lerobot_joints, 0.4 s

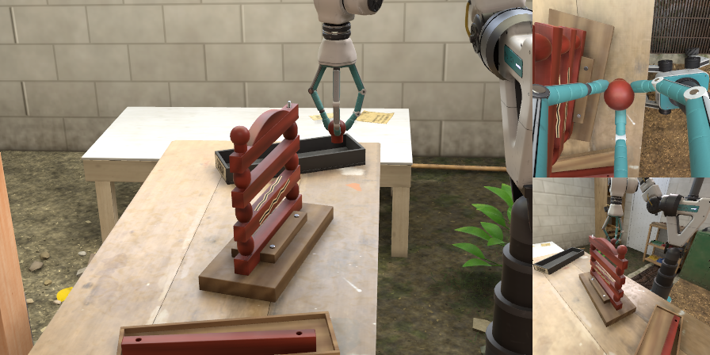R joints -5 142 6 144 123 -48 -96, 363 -301 989, -1 0 -100, -80 60 1, 31, tips 0 -24 198, 17 10 198, -20 10 198. Torso joints 323. Base. Camera 494 1457 1612, 2 -92 -39, -100 0 -4
{"j1.pos": -4.7, "j2.pos": 141.8, "j3.pos": 5.9, "j4.pos": 144.1, "j5.pos": 122.8, "j6.pos": -48.2, "j7.pos": -95.7, "grip.pos": 18, "thumb_x.pos": 0.0, "thumb_y.pos": -23.7, "thumb_z.pos": 197.8, "index_x.pos": 16.9, "index_y.pos": 9.6, "index_z.pos": 197.7, "middle_x.pos": -19.6, "middle_y.pos": 10.4, "middle_z.pos": 198.3, "t1.pos": 323.4, "forward.pos": 0.0, "left.pos": 0.0, "turn_left.pos": 0.0}

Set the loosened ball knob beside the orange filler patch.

{"j1.pos": -5.3, "j2.pos": 146.9, "j3.pos": 3.0, "j4.pos": 144.1, "j5.pos": 125.4, "j6.pos": -42.1, "j7.pos": -97.5, "grip.pos": 19, "thumb_x.pos": 0.0, "thumb_y.pos": 12.5, "thumb_z.pos": 183.7, "index_x.pos": -19.2, "index_y.pos": -17.3, "index_z.pos": 177.7, "middle_x.pos": 21.5, "middle_y.pos": -21.3, "middle_z.pos": 173.3, "t1.pos": 324.1, "forward.pos": 0.0, "left.pos": -0.2, "turn_left.pos": 0.0}
